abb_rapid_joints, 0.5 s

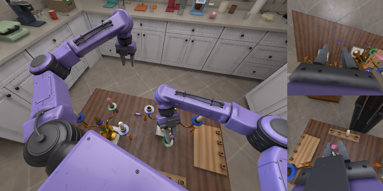R joints 87 4 79 92 -6 -142 -76, 292 -12 280, -50 -48 -72, -69 73 -1, 22. L joints 94 63 101 92 -40 -131 -85, 525 359 407, 0 0 -100, 32 -95 0, 42. Torso joints 822. Base. Head 29 54. Camera 114 35 809, 51 28 -81, 48 -88 0
T_ROB_R: MoveAbsJ [87.1,4.2,78.6,92.5,-6.4,-142.0,-76.3], vmax, fine, tool0;
T_ROB_R: g_MoveTo 22.0;
T_ROB_L: MoveAbsJ [93.7,62.8,100.7,91.6,-40.4,-130.7,-84.8], vmax, fine, tool0;
T_ROB_L: g_MoveTo 41.7;
Set_torso [822.5];
Set_base [0.0,0.0,0.0];
Set_head [28.6,54.3];

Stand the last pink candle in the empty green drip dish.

T_ROB_R: MoveAbsJ [84.5,4.2,78.4,91.6,-9.4,-141.4,-77.1], vmax, fine, tool0;
T_ROB_R: g_MoveTo 12.4;
T_ROB_L: MoveAbsJ [93.8,62.8,100.6,91.5,-40.4,-130.8,-84.8], vmax, fine, tool0;
Set_head [28.5,54.3];
